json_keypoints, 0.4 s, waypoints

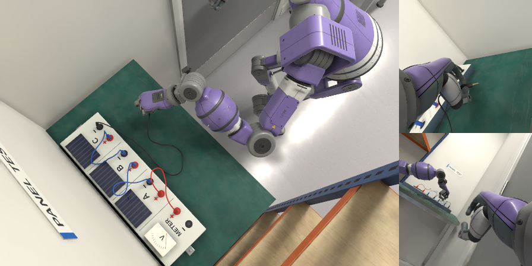R 382 -126 52, 55 61 -57, 38 42 82, 11, tips 18 29 106, 18 66 108, 6 44 74, -10 40 66. L 602 305 80, 30 10 -95, -95 -10 -31, 1, tips 18 -35 106, 19 -56 108, 7 -45 63, -10 -43 56. Base. Camera 408 705 1123, 1 -29 -96, -100 -2 -1
{"right": {"points": [315.5, -198.6, 120.9, 375.6, -132.1, 39.6, 387.5, -119.0, 65.1], "thumb": [17.8, 28.7, 106.4], "index": [17.6, 65.8, 108.0], "middle": [6.3, 43.7, 74.0], "ring": [-10.1, 40.4, 66.1]}, "left": {"points": [566.3, 293.3, 194.0, 592.5, 304.1, 76.9, 612.1, 306.2, 83.3], "thumb": [17.7, -34.7, 106.0], "index": [18.6, -56.1, 108.0], "middle": [6.8, -44.7, 62.7], "ring": [-10.0, -42.8, 56.4]}, "base": [0.0, 0.0, 0.000]}

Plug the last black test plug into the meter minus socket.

{"right": {"points": [315.3, -198.5, 121.0, 375.5, -132.1, 39.6, 387.4, -118.9, 65.1], "index": [17.4, 65.7, 107.7], "middle": [6.1, 43.8, 74.3], "ring": [-10.1, 40.4, 66.2]}, "left": {"points": [516.2, 352.5, 195.1, 553.8, 399.6, 90.9, 572.1, 394.9, 97.3], "thumb": [18.8, -46.4, 99.9], "index": [20.5, -45.8, 100.9], "middle": [6.8, -45.1, 63.5], "ring": [-10.0, -42.8, 56.3]}, "base": [0.1, 0.1, 0.000]}
